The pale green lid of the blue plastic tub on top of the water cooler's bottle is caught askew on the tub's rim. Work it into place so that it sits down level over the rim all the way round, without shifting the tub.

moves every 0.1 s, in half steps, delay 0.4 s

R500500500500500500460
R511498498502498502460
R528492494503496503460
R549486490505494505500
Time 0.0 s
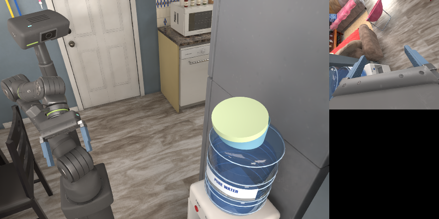C537 R425628366533561429406527479110

R571480495506490509500
R588478498508488512500
R596476508508486512500
R601478515508486510460
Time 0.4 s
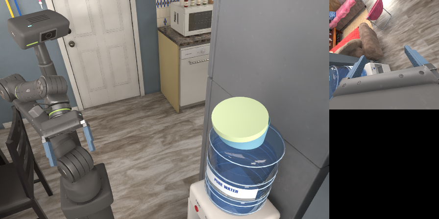C537 R429627365534563430406526478110

R602478520508486510460
R603478524506486509460
R599480527504484509468
R600484531502484509500
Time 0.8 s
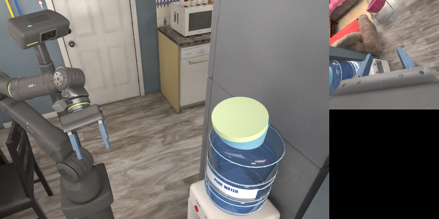C537 R447622366534570437406520471061

R600484531503484507500
R600486531501486506500
R601488534501486506500
R601490534499484504500
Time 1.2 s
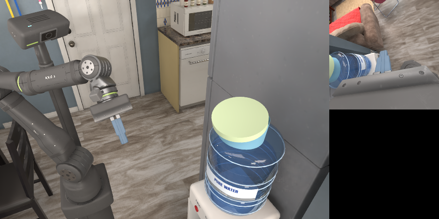C537 R468618371535575443408514462000

R604492532499484504500
R600496531497484503500
R602500530497486503500
R601504526497486503500
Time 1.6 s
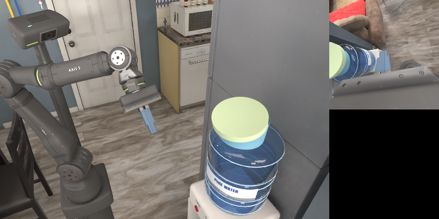C537 R492615379537577448413509452000

R602510520497486503500
R595514514498486502500
R578518506498488502500
R555516501498490502500
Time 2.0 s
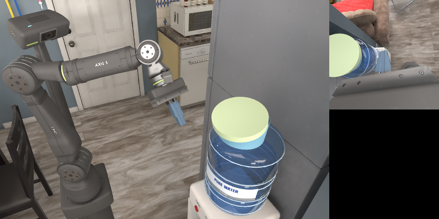C537 R511614385539577450417506444000

R535514499
R517506497
hold
hold
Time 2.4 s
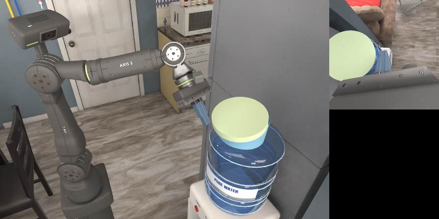C537 R529618388541577452423502437000

hold
R504516491498498500500
R510532482
R517540479
R520540484
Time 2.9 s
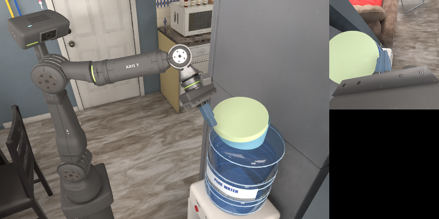C537 R532619387542577452424502436000

R520530492
R520518502
R520504510
R517498514
